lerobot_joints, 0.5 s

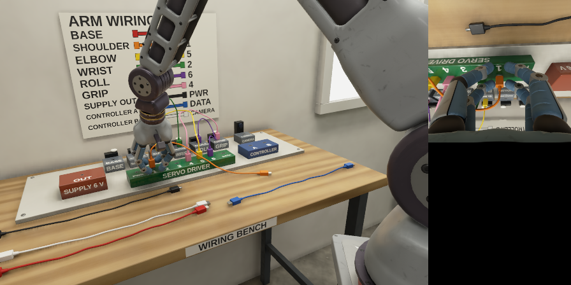R joints 27 34 107 -22 22 -47, 829 -310 64, 22 -27 -94, 77 63 0, 17, tips 18 -17 147, 18 16 147, -18 17 147, -18 -16 146. Torso joints 380. Camera 481 345 376, 24 -91 -34, -97 -24 -4
{"j1.pos": 26.9, "j2.pos": 34.3, "j3.pos": 107.0, "j4.pos": -22.3, "j5.pos": 21.5, "j6.pos": -46.7, "grip.pos": 13, "thumb_x.pos": 18.4, "thumb_y.pos": -16.8, "thumb_z.pos": 146.7, "index_x.pos": 18.4, "index_y.pos": 15.9, "index_z.pos": 146.5, "middle_x.pos": -18.4, "middle_y.pos": 17.5, "middle_z.pos": 146.5, "ring_x.pos": -18.4, "ring_y.pos": -16.2, "ring_z.pos": 146.4, "t1.pos": 380.0}

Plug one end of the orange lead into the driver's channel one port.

{"j1.pos": 27.0, "j2.pos": 33.4, "j3.pos": 106.7, "j4.pos": -20.7, "j5.pos": 22.6, "j6.pos": -49.0, "grip.pos": 8, "thumb_x.pos": 18.4, "thumb_y.pos": -14.0, "thumb_z.pos": 146.8, "index_x.pos": 18.4, "index_y.pos": 13.6, "index_z.pos": 146.7, "middle_x.pos": -18.4, "middle_y.pos": 14.1, "middle_z.pos": 146.5, "ring_x.pos": -18.4, "ring_y.pos": -14.1, "ring_z.pos": 146.1, "t1.pos": 380.0}
